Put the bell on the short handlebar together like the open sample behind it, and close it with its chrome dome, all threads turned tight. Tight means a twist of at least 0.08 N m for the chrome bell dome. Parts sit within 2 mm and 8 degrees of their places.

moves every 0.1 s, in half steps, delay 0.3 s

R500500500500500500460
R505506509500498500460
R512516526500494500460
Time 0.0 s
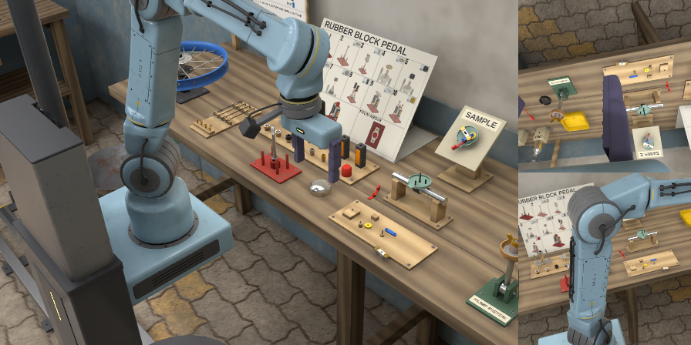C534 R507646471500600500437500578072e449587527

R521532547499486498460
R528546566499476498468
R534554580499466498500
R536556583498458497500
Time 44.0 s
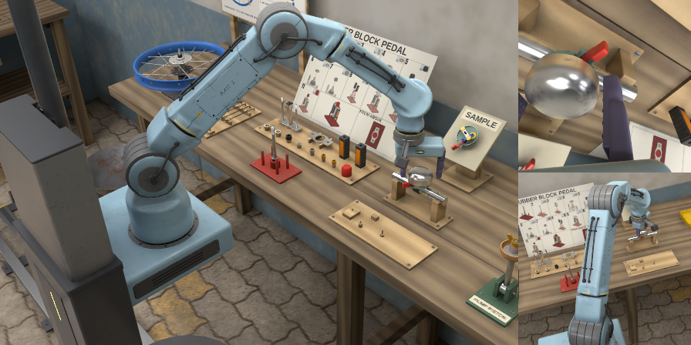C534 R571714550500600500400500501070e502619551

R521502484500404500500
R522502493500426500483
R514502499500458500500
R506502501
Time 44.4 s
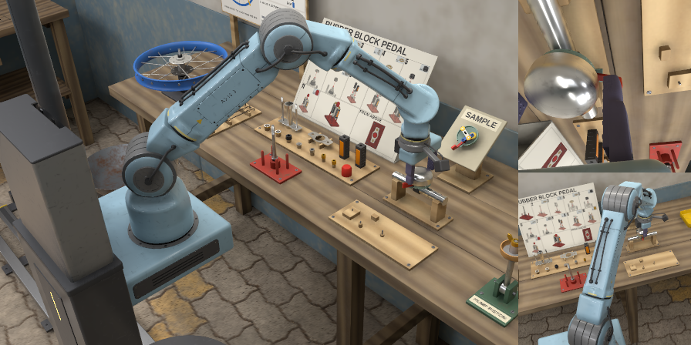C534 R574714544500600500437500422070e505620538

hold
R502500499500500500491
hold
hold
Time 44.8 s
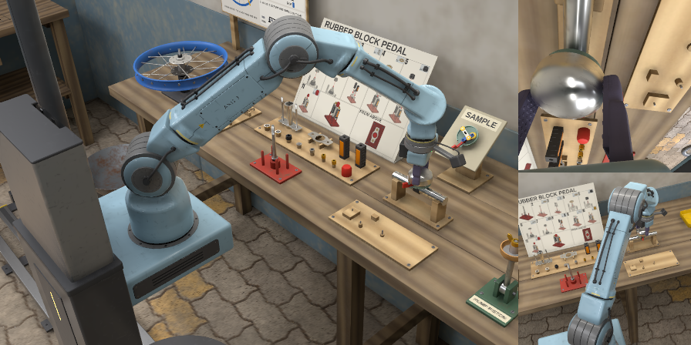C534 R576714544500600500453500412057e506622536

hold
R496500501500530500500
R489500506500560500500
R487500513500584500500
R486500518500602500500
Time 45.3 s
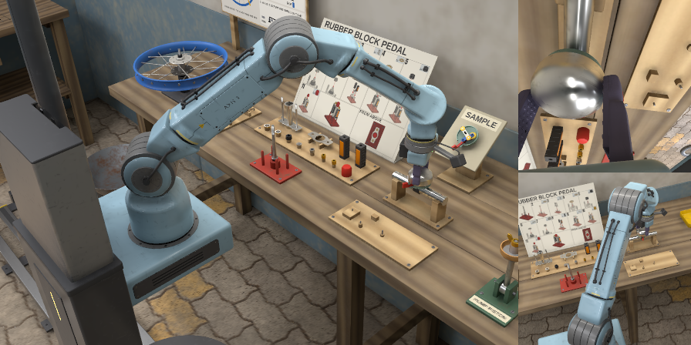C534 R576714544500600500451500413057e506622537

R490500523500612500500
R495500524498612501500
R501500524498612501500e495508562
R507500525498616501500
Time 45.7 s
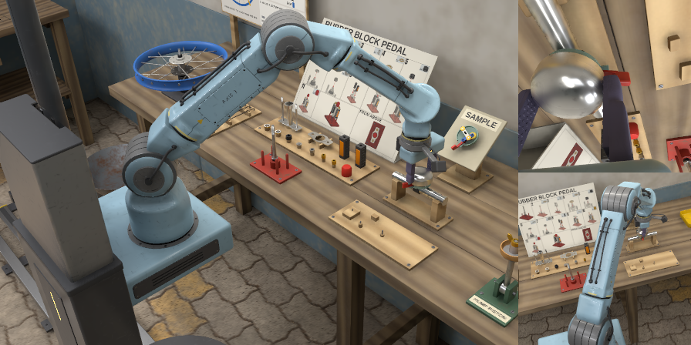C534 R573714548500600500407500462057e504620545

R513500523498618501500
R517500519498616501500
R522500516500618500500
R526500510500616500500
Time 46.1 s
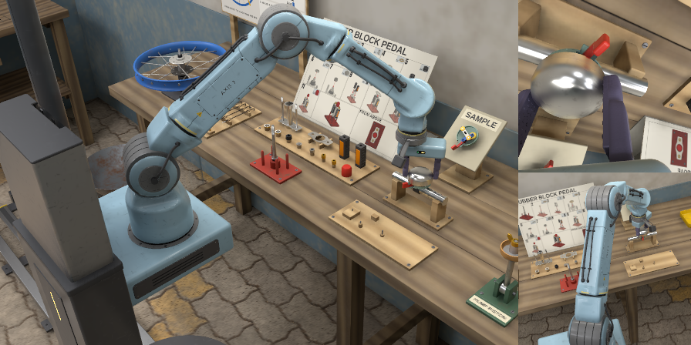C534 R573714554500600500411500545057e503622558

R528500504500616500500
R529500498500616500500e515544539
R528500494500616500500
R526500488500616500500
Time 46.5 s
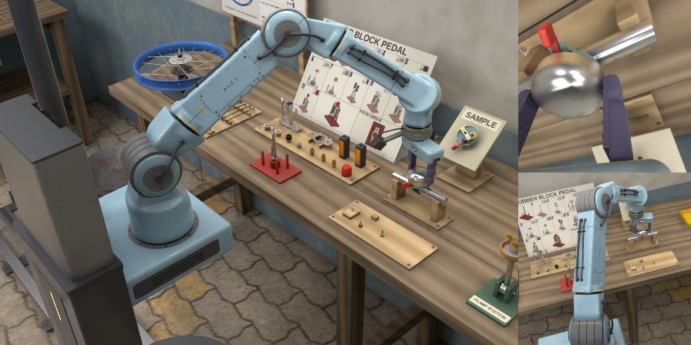C534 R578714557500600500478500598057e505629567

R524500482500614500500
R520500477500618500500
R515500473500618500500
R508500471498618501500e512540519
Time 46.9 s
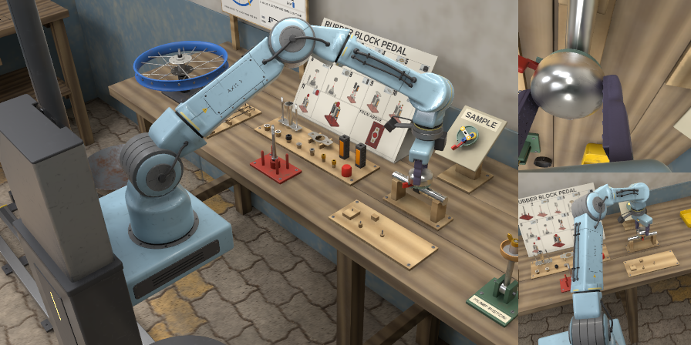C534 R584714556500600500561500579057e508639573

R502500470498616501500
R495500471498614501500
R489500473498616501500
R485500477498616501500
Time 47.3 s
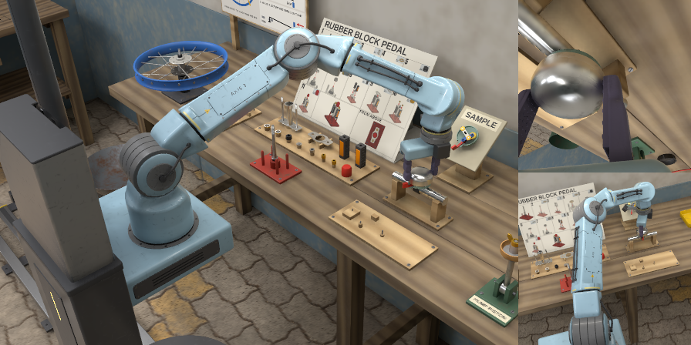C534 R586714552500600501599500513057e511645576

R480500480498616501500e498534530
R476500485498614501500e496536534
R473500491500616500500e494536535
R472500496500616500500e491536535
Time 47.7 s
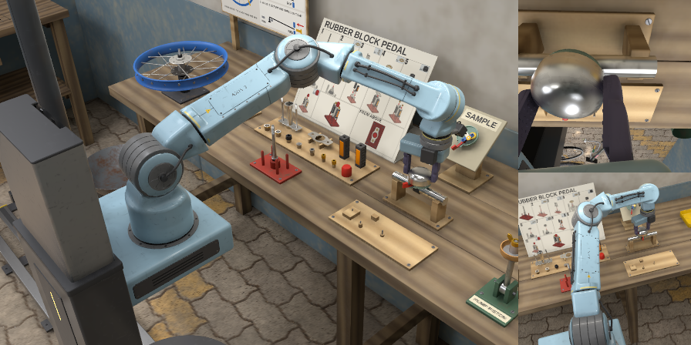C534 R584714545500600500566500425057e511653582

R472500504500616500500e491540535
R473500508500612500500e491546535
R479498511500598500500
R486498511500574500513
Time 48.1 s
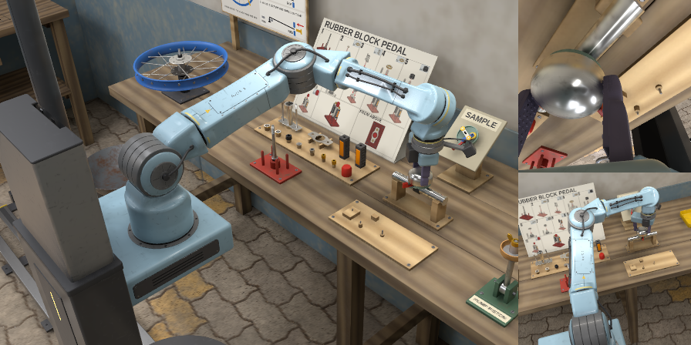C534 R578714544500600500483500401057e509661589

R492498506500542500500
R497498502501516502500
hold
hold
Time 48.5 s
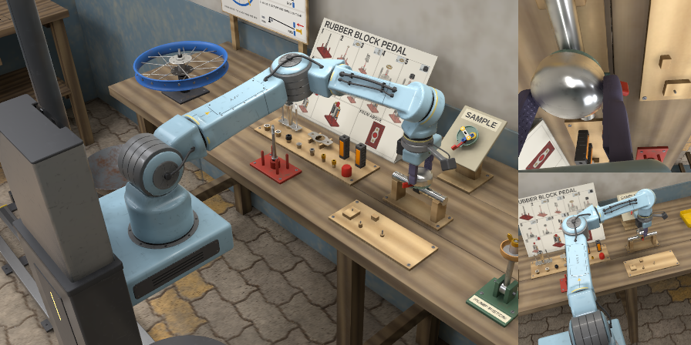C534 R574714546500600500426500432059e508668594

hold
R503500490500472500500
R505500481500442500500
R517498479500414500500
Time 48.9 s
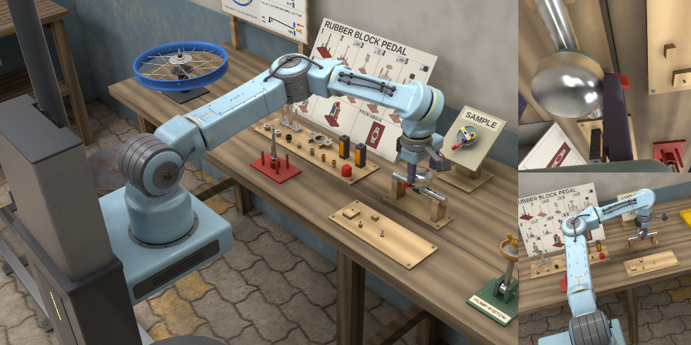C534 R574714546500600500424500435070e508668594

R526500485500394500500e513462465
R532500493500386500500e514464462
R533500500502386499500e511464461
R535498509502384499500e509466463
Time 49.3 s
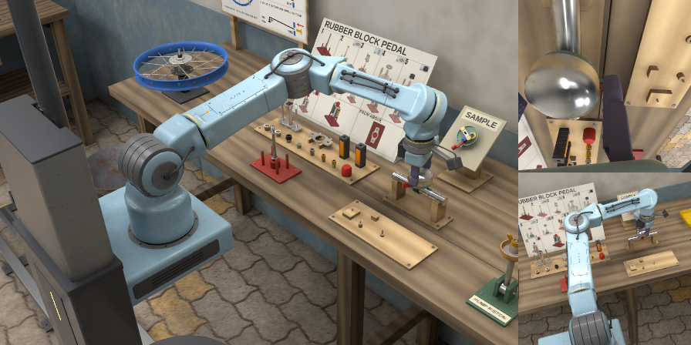C534 R577714543500600500465500406070e510660588

R533500513500386500500e509472465
R526500520500386500500e505474471
R522500526502386499500e503476475
R516498531502386499500
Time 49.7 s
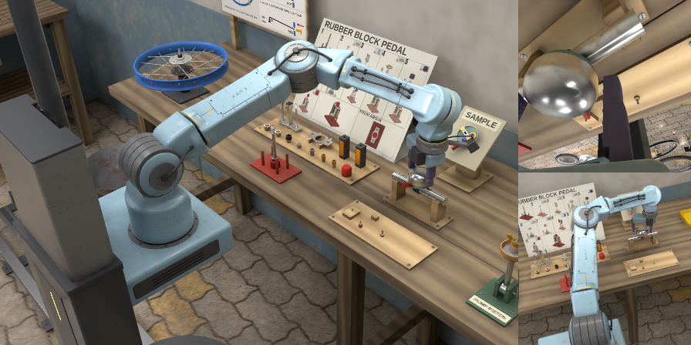C534 R583714543500600500540500409070e511654582

R507500532500386500500
R500498533500384500500
R493500533500388500500
R486500531500384500500
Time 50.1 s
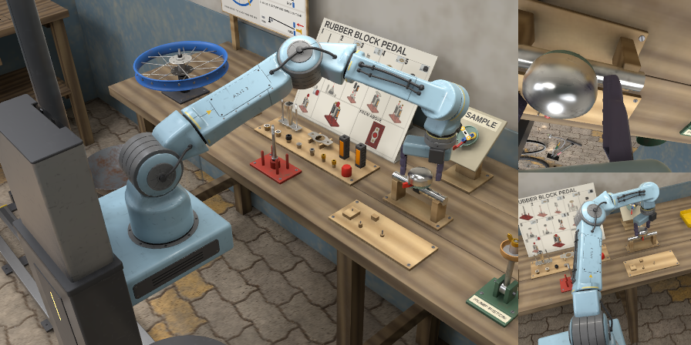C534 R588714549500600500599500484070e512647575

R481500527500386500500e482464493
R474498522500384500500e480460493
R468500517500384500500e479456486
R466500508500384500500e480454477
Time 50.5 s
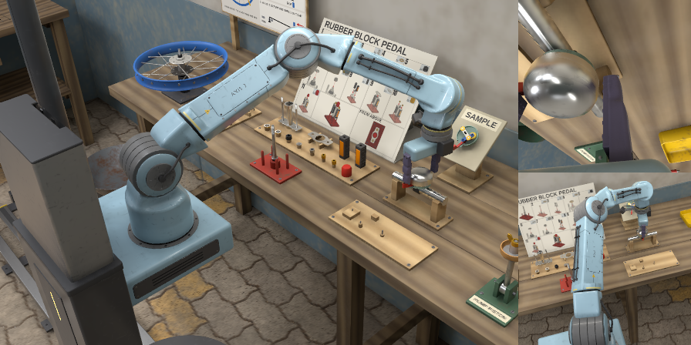C534 R586714556500600500576500565070e509639573

R466500501500386500500e482456473
R466498496500384500500
R467498487500386500500
R471500479500384500500
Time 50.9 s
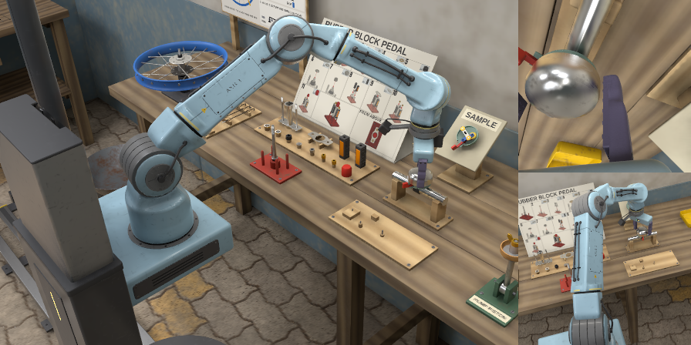C534 R579714559500600500498500600070e505629568

R478500474500382500500
R485498471500386500500
R490498467502386499500
R496500465502388499500e501488446
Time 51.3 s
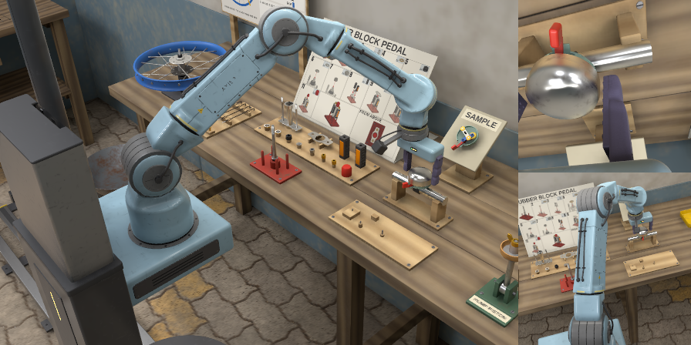C534 R573714556500600500429500570070e503623561

R503500465500388500500
R511500471500390500500
R518500471500390500500
R521502481500408500500
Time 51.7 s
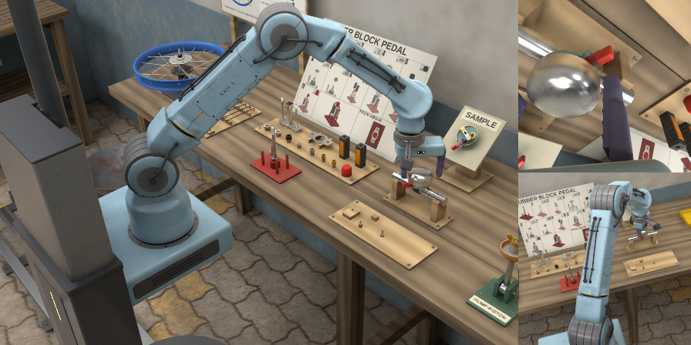C534 R571714548500600500402500481070e503619546

R521504494500428500482
R516502501500456500500
hold
hold
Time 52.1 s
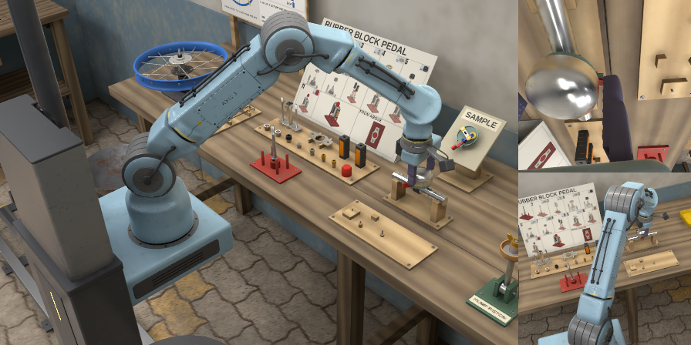C534 R575714543500600499442500419070e506622536

hold
hold
R492500503500528500494
R486500508500558500500
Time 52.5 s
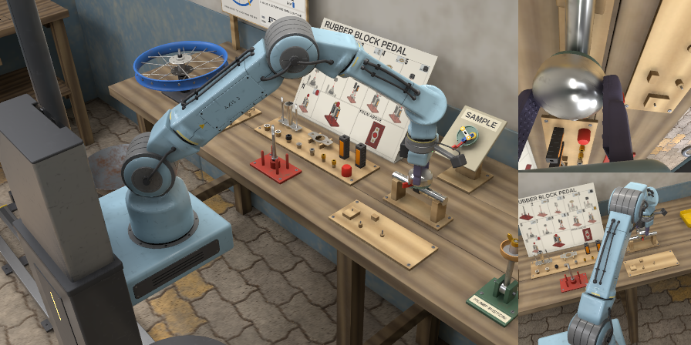C534 R576715544500600500453500412056e506622536

R484500515500582500500
R483500521501602502500e488490550
R487500525501610502500
R492500529500610500500
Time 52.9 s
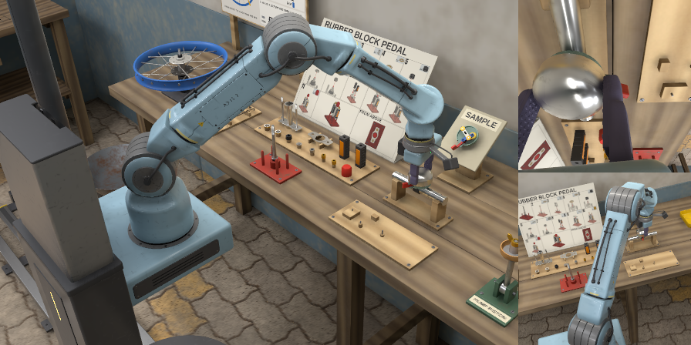C534 R575714545500600500430500429055e506621538

R499500528500610500500
R505500529500616500500
R512500529500616500500
R517500525501616502500
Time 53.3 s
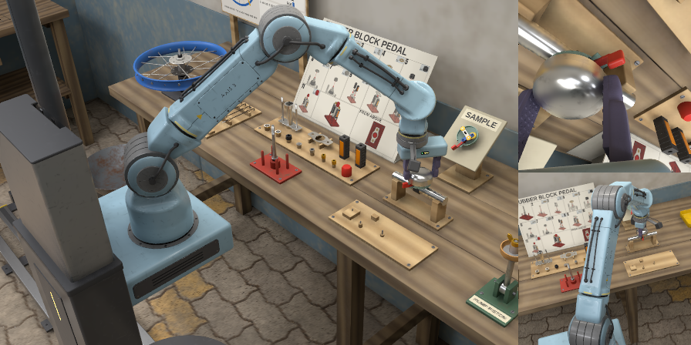C534 R572714551500600500401500514055e503620552

R523500520500618500500
R527500515500616500500e511538550
R530500510500614500500e513542546
R530500502500614500500e515542536
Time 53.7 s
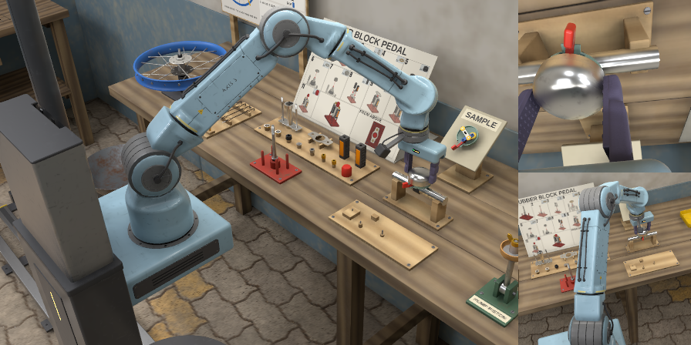C534 R575714556500600500448500586055e504625563

R532500496500616500500e516544531
R530500490499616498500
R527500482499616498500
R523500477499616498500
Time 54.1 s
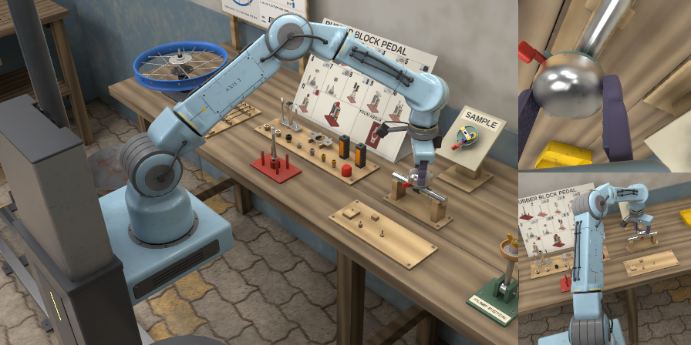C534 R581714557499600500533500594055e507634571

R518500474499616498500
R511500471499614498500
R504500469497616500500e509536518
R498500468498618501500e507538520
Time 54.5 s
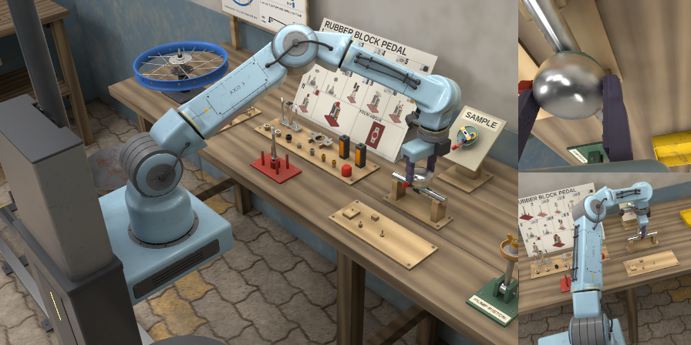C534 R586714553500600501594500535055e510642575

R491500469498618501500e504536522
R486500473498616501500
R480500477498616501500
R475500481498616501500
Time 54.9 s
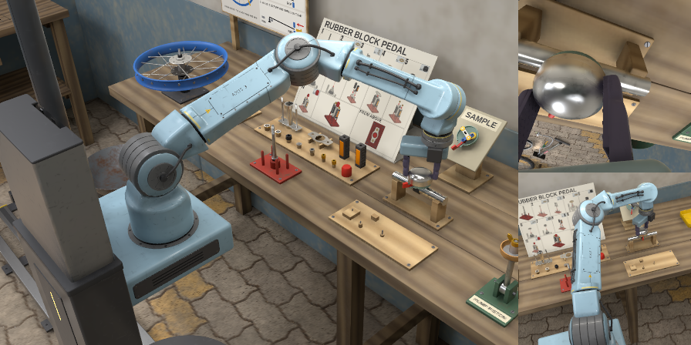C534 R585714548500600501587500450055e511650579

R473500488498616501500
R470500493498616501500e492542536
R471500502498614501500e491546537
R472500506498614501500e490546536
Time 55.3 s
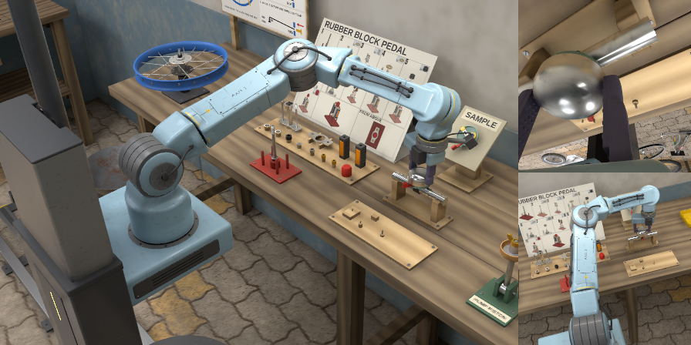C534 R582714544500600500527500404055e511654583

R477500510500596500500e492540529
R483500511500576500514e494534522
R490500507498544501500
hold
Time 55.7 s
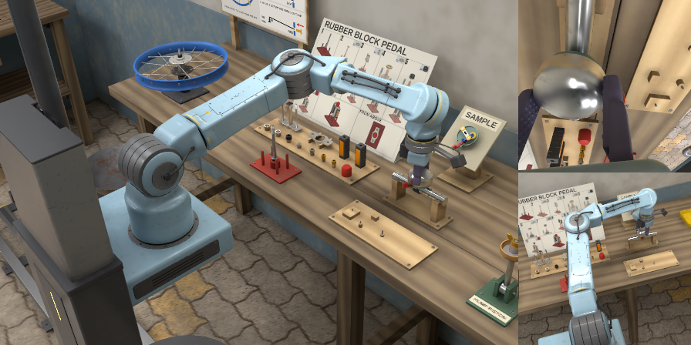C534 R575714545501600500439500421055e508666593

R500500500500502500500
hold
hold
R501498492501472502500
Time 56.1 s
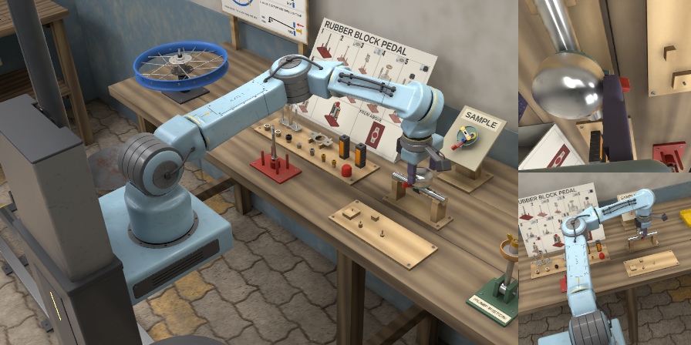C534 R574714546500600500424500435069e508668594

R504496482501442502500
R515496481500414500500
R527498486500394500500
R532500493502388499500e512460460
R534500499502384499500e512468460
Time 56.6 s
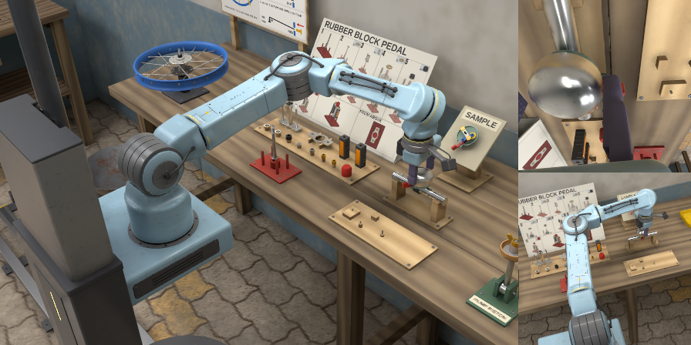C534 R575714544500600500447500415069e509662590

R533500507500386500500e509468463
R531498514500384500500e509470465
R526498520502384499500e505474471
R521500527500386500500
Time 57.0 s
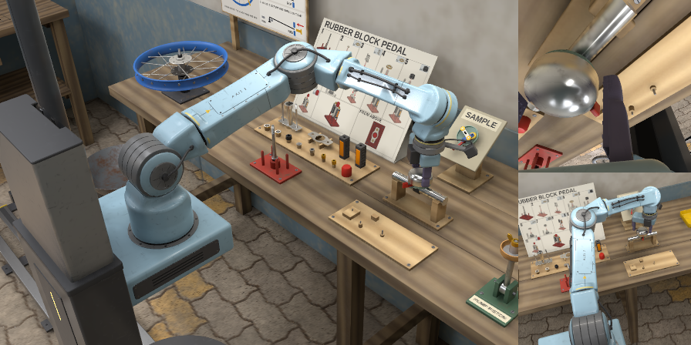C534 R582714543500600500529500404069e511654582

R516500531500384500500
R510500533500386500500
R501500534502386499500
R493500533502386499500
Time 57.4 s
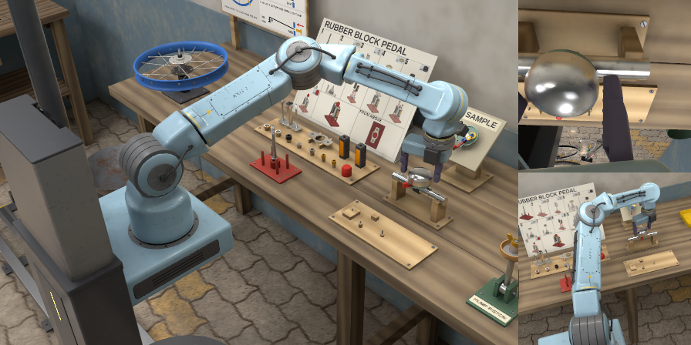C534 R587714547500600500593500462069e512648576

R486500531500384500500e486468495
R481500527498384501500e484466495
R473500524500384500500e481460492
R468498514500384500500
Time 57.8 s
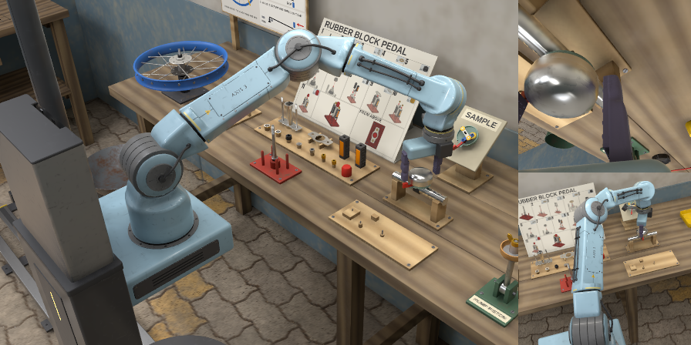C534 R587714555500600500588499547069e510641573

R466498508500384500500
R465500504500384500500
R466500496500386500500
R467500487500384500500
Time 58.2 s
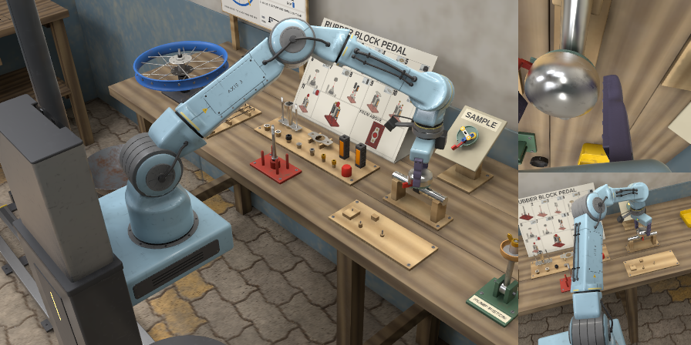C534 R581714559500600500520500598069e506632570

R471498479500384500500
R478498474500384500500e492470450
R484500469502386499500e497478450
R490500467502386499500
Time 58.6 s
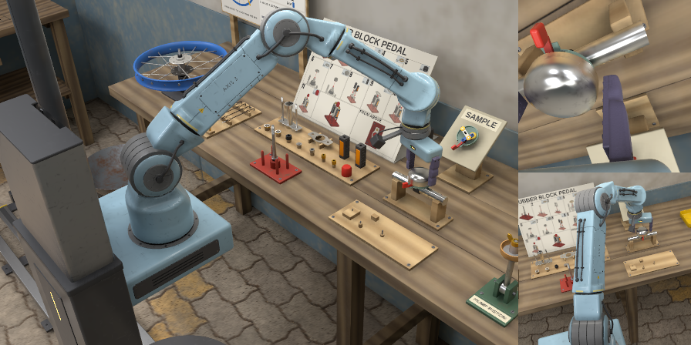C534 R575714558500600500447500585069e503625563

R497498467500388500500
R504500469500392500500
R511502469500390500500
R517500469500392500500
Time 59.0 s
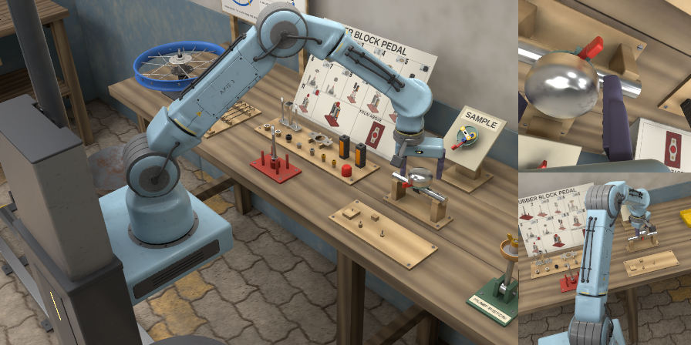C534 R571714550500600500400500501069e502619549

R521500484502408499500
R522504496502426499483
R516502501500456500500
hold
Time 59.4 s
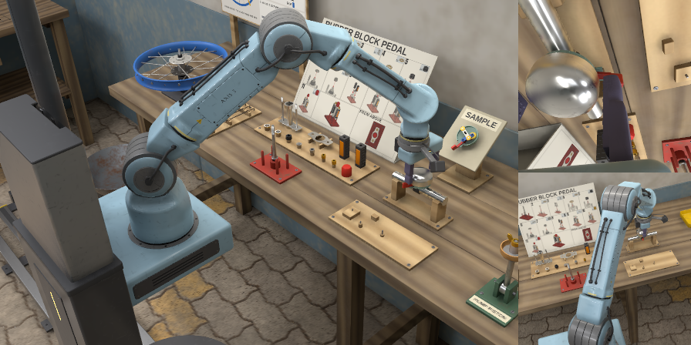C534 R574714544500600500431500428069e505621537

R501500502500498500500
R500500500500500500491
hold
hold
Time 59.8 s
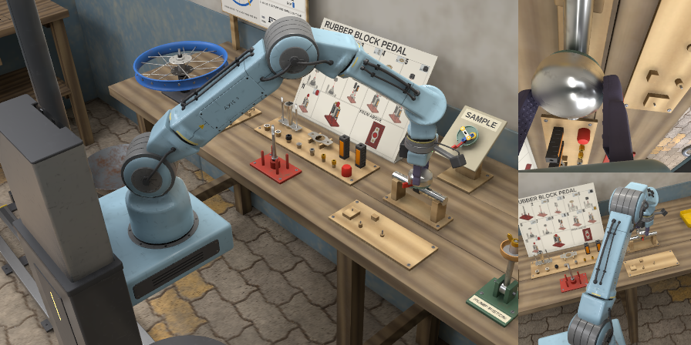C534 R576714544500600500453500412057e506622535

R494500505500528500500
R489500509500558500500
R487500515500582500500e490490540
R486500521500600500500e489490551
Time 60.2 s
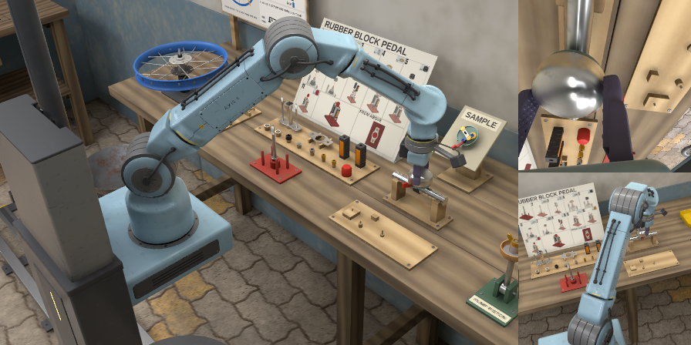C534 R576714544500600500450500413057e506622536

R490500526500608500500e489496551
R494500528500610500500e492502552
R501500527500610500500e496506554
R506500528501612502500e500512556
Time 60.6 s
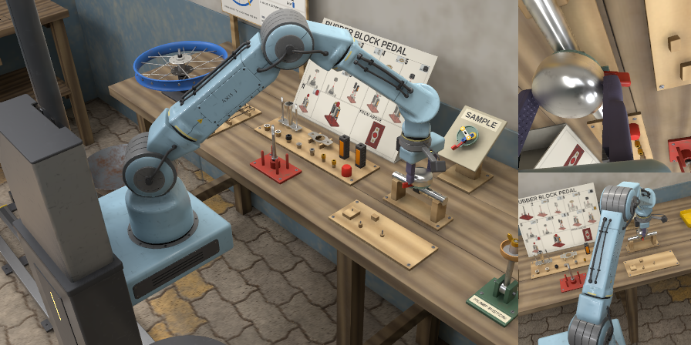C534 R573714548500600500407500463057e504620546

R512500526501614502500
R518500524500616500500
R523500520500618500500
R525500513501616502500
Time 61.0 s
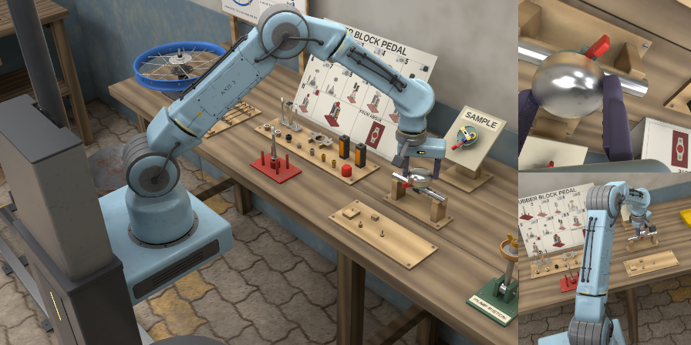C534 R573714553500600500411500545057e503622558

R529500508500618500500
R531500501500616500500
R529500495500614500500
R529500488500614500500e516546528
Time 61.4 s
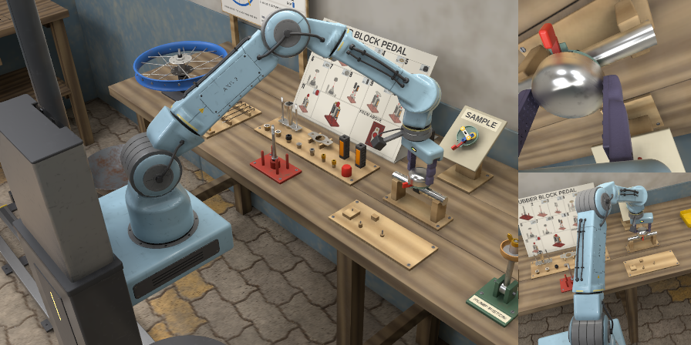C534 R578714557500600500478500598057e505629568

R524500482499616498500
R520500477499616498500
R515500473500614500500
R510500470500616500500
